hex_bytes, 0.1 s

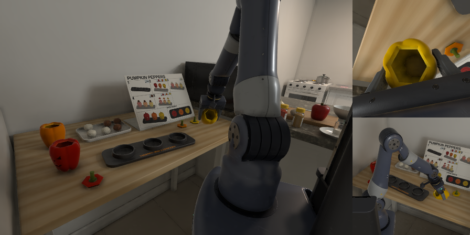R 178 285 825, -3 93 37, -100 0 -6, 79. Base. Camera 1237, 2 33 94, 100 -5 0

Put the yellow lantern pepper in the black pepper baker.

8238697DE79187D6A058D800800800
